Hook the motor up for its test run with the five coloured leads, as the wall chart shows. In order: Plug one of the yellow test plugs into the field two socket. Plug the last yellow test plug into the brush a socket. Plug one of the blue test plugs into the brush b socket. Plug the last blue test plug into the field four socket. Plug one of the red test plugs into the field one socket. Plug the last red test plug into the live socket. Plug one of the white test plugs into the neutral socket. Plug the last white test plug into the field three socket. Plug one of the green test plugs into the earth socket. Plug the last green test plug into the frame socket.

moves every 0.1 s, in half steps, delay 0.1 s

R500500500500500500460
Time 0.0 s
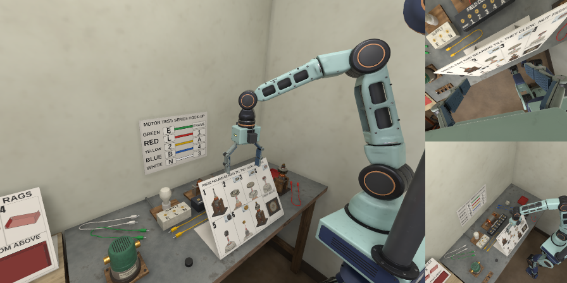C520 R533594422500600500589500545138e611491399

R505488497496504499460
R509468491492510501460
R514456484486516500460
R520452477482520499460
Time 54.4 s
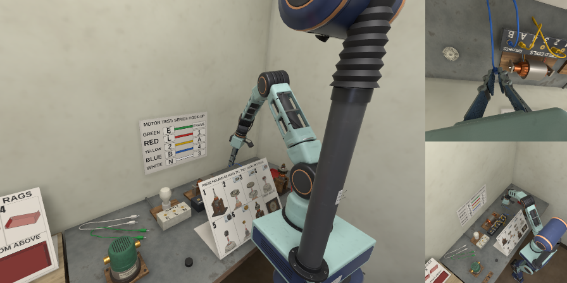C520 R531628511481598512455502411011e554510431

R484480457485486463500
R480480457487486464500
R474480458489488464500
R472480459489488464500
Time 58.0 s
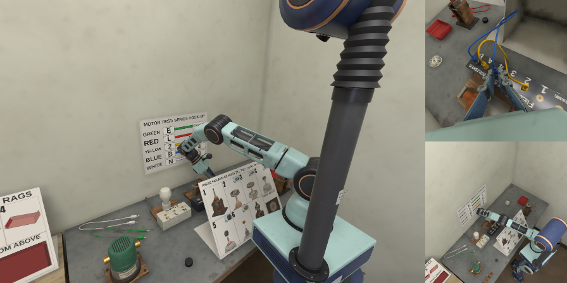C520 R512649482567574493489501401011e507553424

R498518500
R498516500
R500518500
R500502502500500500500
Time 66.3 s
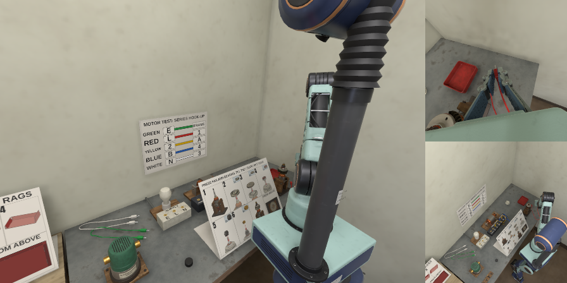C520 R639633510528571564595489471011e596505426

R500392500481492489500
R500392502482492487500
R499392508482492487500
R499394510481494489500
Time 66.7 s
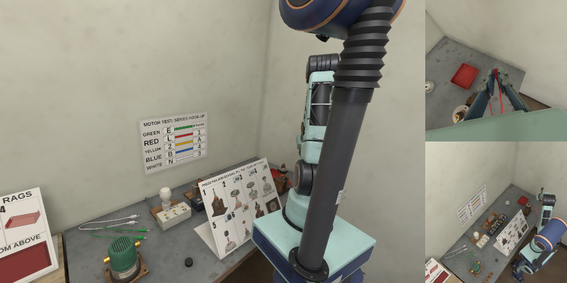C520 R639611510530576557595479478011e589496415

R496394512481492489500
R497394510482492487500
R497396510482492487500
R497400510483492489500
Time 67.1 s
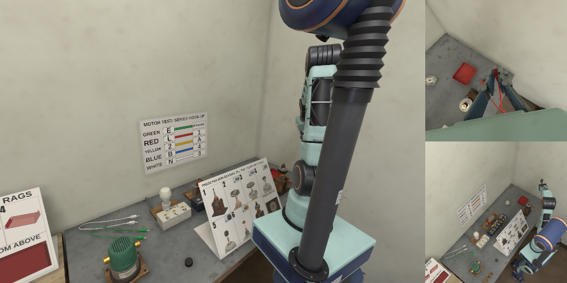C520 R638585512535581547594467489011e583491405

R494400511483492489500
R490398511482492487500
R484398510482492487500
R478400509480492487500
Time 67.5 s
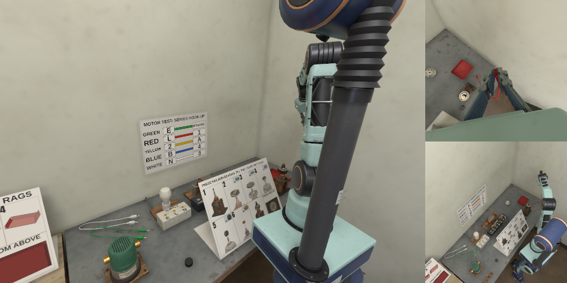C520 R636562514539584538591458500011e582491405

R470402510478490485500
R463406515478488483500
R449422519476486482500
R434438521473484480500
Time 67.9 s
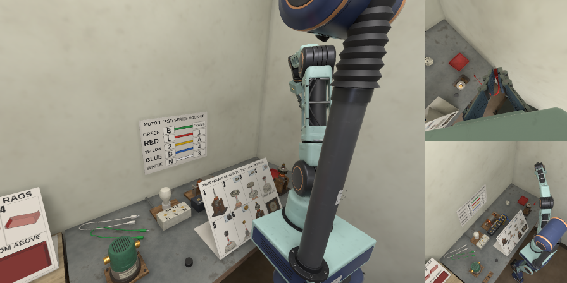C520 R629540516546584528585449515011e579494413

R421456527473484480500
R413472530474482482500
R402490532476480484500
R397504529478478487500
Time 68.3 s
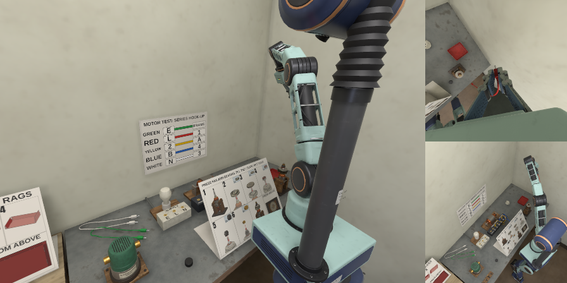C520 R611531521554582518574443536011e571503427

R397518525481476489500
R400530522483476491500
R400538520485476494500
R400544522488476496500
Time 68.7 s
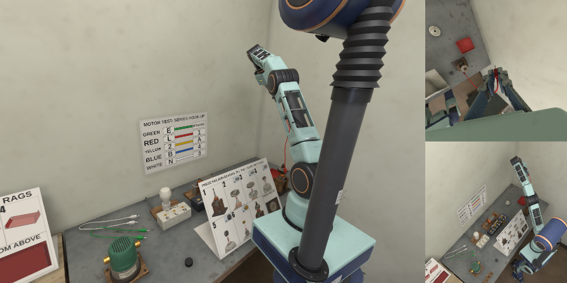C520 R591534525558580516563444554011e564510433

R405548514490478497500
R410550507488478496500
R409558503488476496500
R413566501487478494500
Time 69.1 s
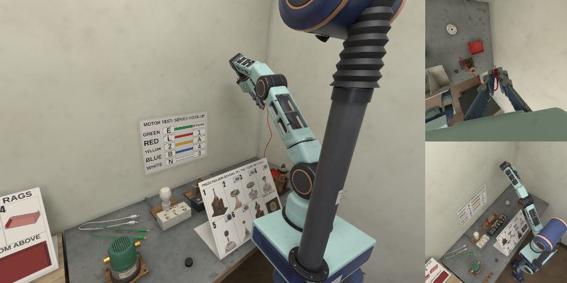C520 R567546529557580519548448571011e553514434

R418568496485480492500
R424570493485482492500
R429572486485482492500
R432574478483482491500
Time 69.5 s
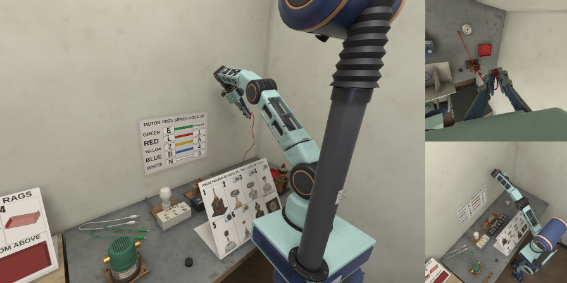C520 R550562527560578520533454582011e544519434

R436576470483484489500
R440574465483484489500
R440574457483484489500
R436574450483486491500
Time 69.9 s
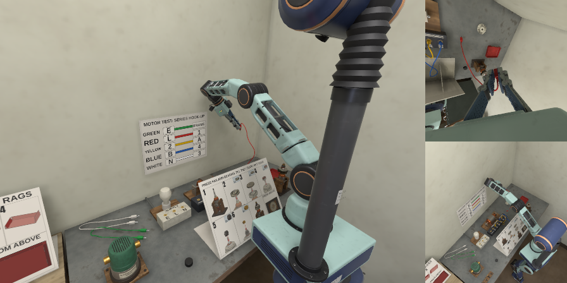C520 R537576522563575518520462590011e538521433

R437572446483486491500
R445568446485488490500
R446566438487486492500
R443564433487486494500
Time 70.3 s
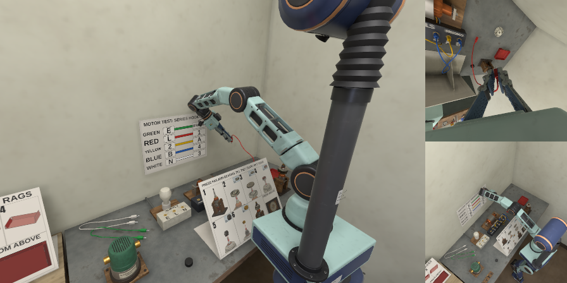C520 R523594508568572516506473596011e528525429

R442558427487484494500
R444554425485482494500
R445550421486480496500
R447546420486478498500
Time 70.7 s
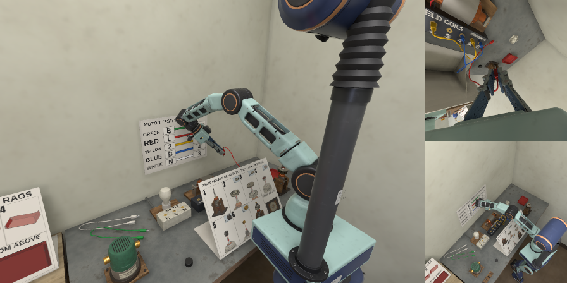C520 R510607492569570519491483598011e521525422

R445546419486476500500
R443550419486474502500
R446550423486472502500
R446552425486470502500
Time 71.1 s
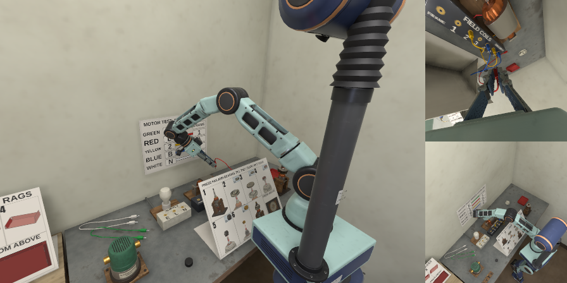C520 R498618474565572525472492596011e517524415

R452560430488470502500
R460566444492474501500
R474572468494484501500
R489572490496492501500
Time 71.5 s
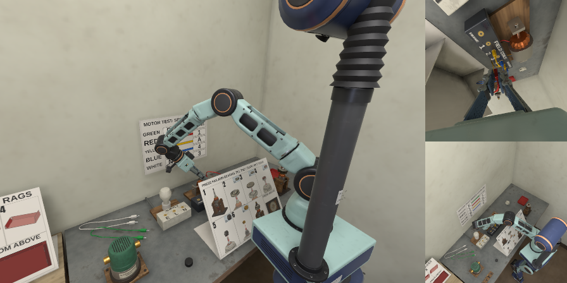C520 R488632460559574532453500588011e511528411

R500558500
R502540500e494520511
R502520498e499510510
hold
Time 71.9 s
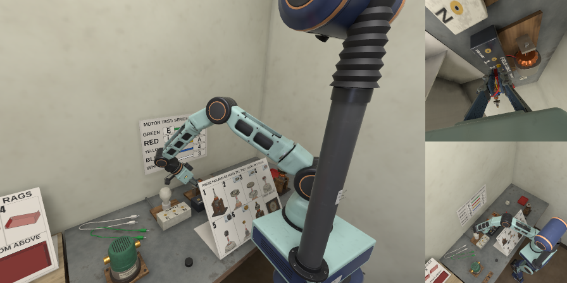C520 R488643460558575532451500587011e509533413

R500500500
hold
hold
R502504500
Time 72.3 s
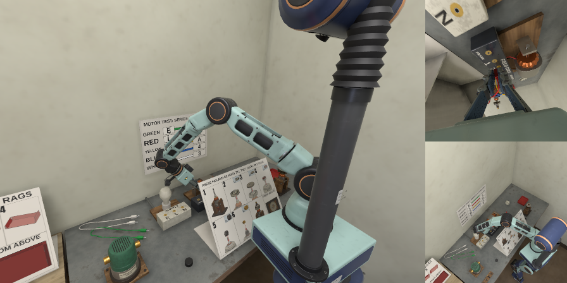C520 R488643460558575532451500587011e509533413

R502508502
R501510504
R500510502
R500510500
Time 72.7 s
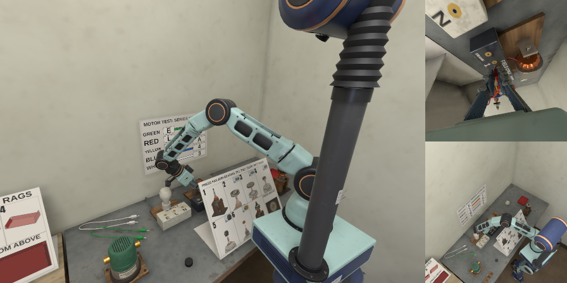C520 R488645460558575532451500587011e509534414

R500510500
R500512500
R498512500
R498510500
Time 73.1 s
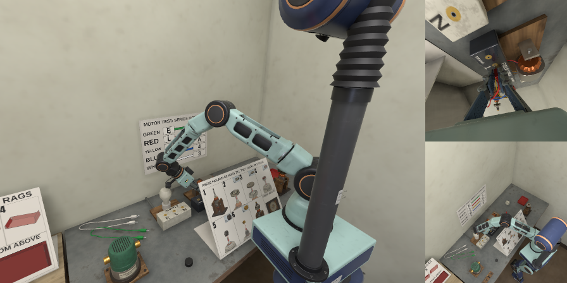C520 R488648460558575532451500587011e508536414

R502510500
R502512500
R504512501
R504512501
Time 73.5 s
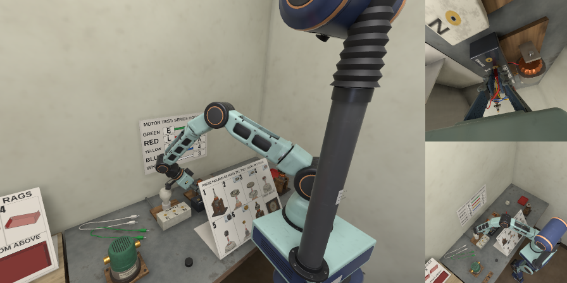C520 R488649460558575532451500587011e507536414

R504514501
R502516500
R502520500
R502518500
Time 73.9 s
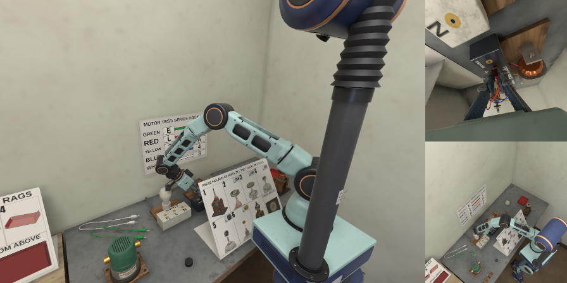C520 R488651460558574533451500587011e507538414

R500500500500500500500
R502500500
hold
hold
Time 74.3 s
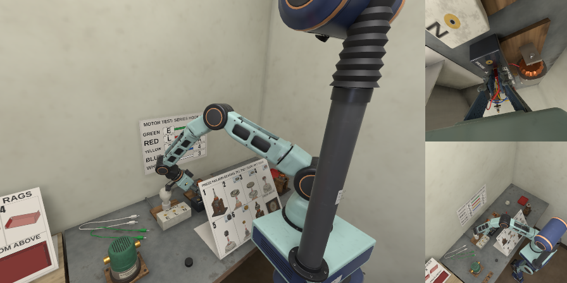C520 R488651460558575533451500587011e507538414

hold
hold
R502500500500500500518
hold
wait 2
